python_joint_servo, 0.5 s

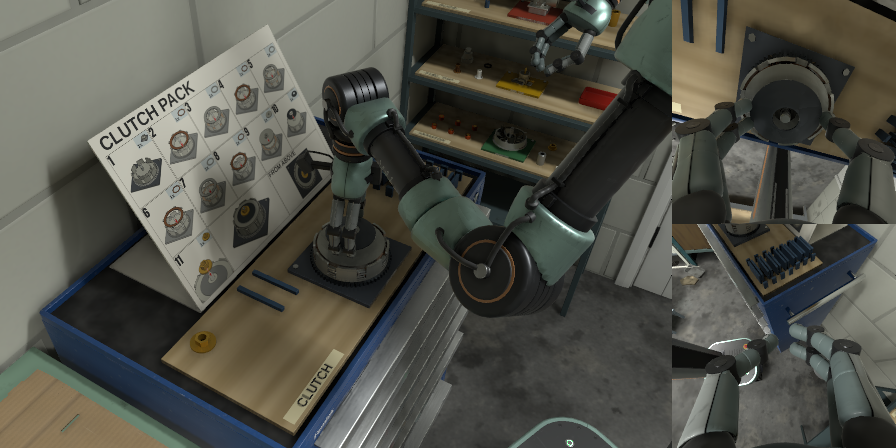R joints 13 13 102 59 -100 24, 490 -138 171, 9 70 -71, 99 -13 0, 12, tips 0 -15 145, 12 14 147, -12 14 146. L joints 1 32 106 33 -105 137, 413 383 79, -2 2 -100, 62 -78 -2, 73, tips 0 48 145, 12 -42 147, -12 -42 147. Torso joints 943. Base. Camera -171 842 757, 60 -44 -67, -59 -81 1
right.servo_j([0.219, 0.231, 1.785, 1.029, -1.748, 0.426])
right.gripper.move(0.012)
right.move_thumb(0.000, -0.015, 0.145)
right.move_index(0.012, 0.014, 0.147)
right.move_middle(-0.012, 0.014, 0.146)
left.servo_j([0.012, 0.566, 1.851, 0.570, -1.834, 2.389])
left.gripper.move(0.073)
left.move_thumb(0.000, 0.048, 0.145)
left.move_index(0.012, -0.042, 0.147)
left.move_middle(-0.012, -0.042, 0.147)
torso.move(0.943)
base.move(0.000, 0.000, 0.000)

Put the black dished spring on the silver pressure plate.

left.servo_j([0.008, 0.558, 1.844, 0.560, -1.826, 2.383])
left.gripper.move(0.059)
left.move_thumb(0.000, 0.041, 0.145)
left.move_index(0.012, -0.037, 0.147)
left.move_middle(-0.012, -0.036, 0.146)
